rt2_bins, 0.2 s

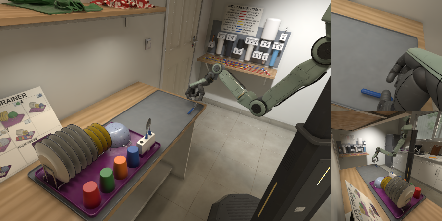R 472 425 82, -37 10 -92, 64 74 -18, 9, tips 22 37 128, 24 77 130, 8 52 89, -13 49 80. Base. Camera -712 765 726, 85 -11 -52, -8 -99 9

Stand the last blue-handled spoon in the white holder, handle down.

0 144 118 128 130 126 146 235 128 128 128 128 128 128 128 128 128 128 128 128 128 128 128
